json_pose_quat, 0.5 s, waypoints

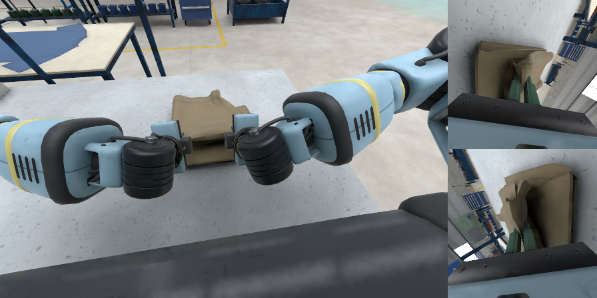R 489 -85 84, 79 4 -61, -61 3 -79, 7. L 490 74 80, 78 -4 -62, 63 1 78, 8. Base. Head -8 55. Camera 208 -10 409, 57 -8 -82, -14 -99 0
{"right": {"position": [0.489, -0.085, 0.084], "rotation": [0.330, -0.629, 0.639, -0.297], "gripper": 0.007}, "left": {"position": [0.490, 0.074, 0.080], "rotation": [0.322, 0.640, 0.635, 0.290], "gripper": 0.008}, "base": [0.000, 0.000, 0.000], "head": [-0.142, 0.960]}

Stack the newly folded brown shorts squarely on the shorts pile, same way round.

{"right": {"position": [0.459, -0.085, 0.062], "rotation": [0.351, -0.615, 0.631, -0.315], "gripper": 0.005}, "left": {"position": [0.459, 0.075, 0.057], "rotation": [0.344, 0.630, 0.624, 0.310]}}
